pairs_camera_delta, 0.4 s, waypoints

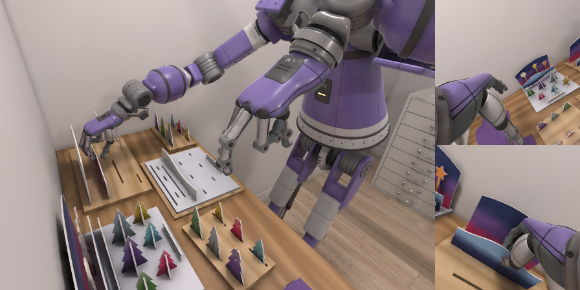R -365 30 787, -23 89 39, -82 4 -57, 13, tips 15 33 124, 23 61 125, 7 61 125, -10 40 66. L 59 9 378, -3 86 52, 84 -26 47, 96, tips 15 12 123, 23 -106 124, 6 -106 125, -10 -41 66. Base. Camera 1337, 3 -86 -52

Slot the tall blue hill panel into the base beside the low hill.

R: position x=-2 y=+2 z=+0 rotation rx=+0.0 ry=+0.0 rz=+0.0 grip=-9 thumb thumb_x=+0 thumb_y=+4 thumb_z=+0 index index_x=+0 index_y=-4 index_z=+0 middle middle_x=+0 middle_y=-5 middle_z=+0 ring ring_x=+0 ring_y=+0 ring_z=+0 | L: position x=+0 y=+1 z=+0 thumb thumb_x=+0 thumb_y=+0 thumb_z=+0 index index_x=-1 index_y=+0 index_z=+0 middle middle_x=+0 middle_y=+0 middle_z=+0 ring ring_x=+0 ring_y=+0 ring_z=+0 | base forward=-1 left=+0 turn_left=+0.0
